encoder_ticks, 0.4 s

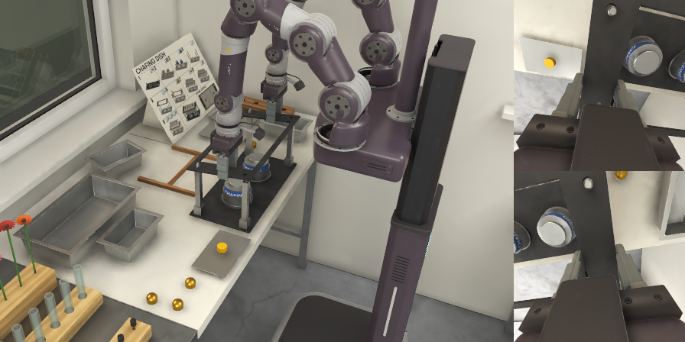R joints -1 20 48 99 -1 14 1, 371 -187 968, -1 0 -100, 0 -100 0, 48. L joints -2 36 20 119 -1 5 4, 367 179 969, 0 0 -100, 0 -100 0, 48. Torso joints 846. Base. Camera -204 1395 1861, 31 -77 -55, -92 -39 4
2042,2276,2589,3172,2042,2209,2058,48,2026,2458,2272,3398,2031,2110,2088,48,846,0,0,2048

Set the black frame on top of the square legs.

2042,2274,2589,3174,2042,2210,2057,44,2024,2457,2273,3397,2030,2111,2091,43,846,0,0,2048
